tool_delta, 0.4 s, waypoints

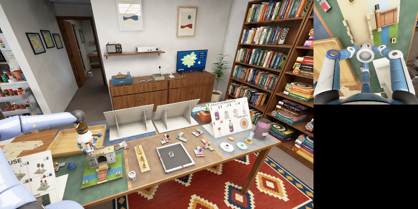R -438 638 599, 1 100 0, -45 1 -89, 40, tips 0 -28 147, 23 13 147, -26 15 147. Base. Camera 801, -1 47 88, 100 2 0

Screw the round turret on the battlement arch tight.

R500501497500500499508t500495500i505503500m496502500 B500499500
